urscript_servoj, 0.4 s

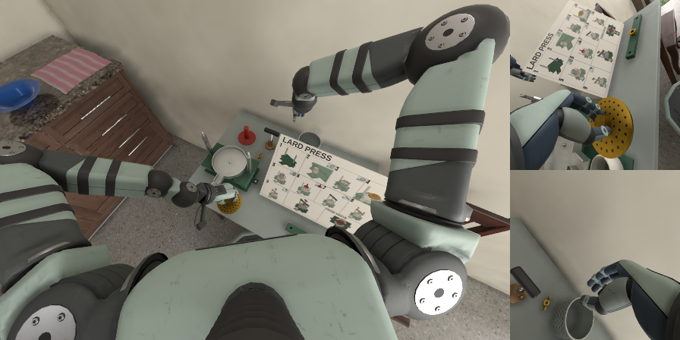R joints 125 20 34 101 52 11 14, 569 -234 229, 1 0 -100, 86 -50 1, 16, tips 13 25 104, 18 54 105, 4 54 105, -10 54 102. L joints 98 42 46 138 16 28 -94, 302 63 123, 2 0 -100, -31 95 0, 17, tips 13 -22 105, 20 -51 106, 5 -52 105, -8 -36 47. Torso joints 827. Base. Head -8 64. Camera 116 -7 738, 43 -6 -90, -14 -99 0
servoj([2.1879, 0.3520, 0.5911, 1.7552, 0.9080, 0.1929, 0.2360]) # right
rq_move(203) # right
set_thumb([0.013, 0.025, 0.104]) # right
set_index([0.018, 0.054, 0.105]) # right
set_middle([0.004, 0.054, 0.105]) # right
set_ring([-0.010, 0.054, 0.102]) # right
servoj([1.7133, 0.7243, 0.7954, 2.4002, 0.2790, 0.4886, -1.6383]) # left
rq_move(203) # left
set_thumb([0.013, -0.022, 0.105]) # left
set_index([0.020, -0.051, 0.106]) # left
set_middle([0.005, -0.052, 0.105]) # left
set_ring([-0.008, -0.036, 0.047]) # left
set_torso([0.827])
set_base([0.000, 0.000, 0.0000])
set_head([-0.1399, 1.1182])

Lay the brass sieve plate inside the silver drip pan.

servoj([2.1869, 0.3516, 0.5908, 1.7533, 0.9077, 0.1924, 0.2352]) # right
set_thumb([0.013, 0.024, 0.105]) # right
set_index([0.018, 0.055, 0.105]) # right
set_middle([0.004, 0.053, 0.105]) # right
servoj([1.8261, 0.7346, 0.8506, 2.1942, 0.3583, 0.2883, -1.4660]) # left
rq_move(248) # left
set_thumb([0.015, -0.040, 0.100]) # left
set_index([0.018, -0.041, 0.102]) # left
set_middle([0.005, -0.044, 0.102]) # left
set_ring([-0.008, -0.035, 0.047]) # left
set_base([0.000, 0.000, -0.0001])
set_head([-0.1398, 1.1167])
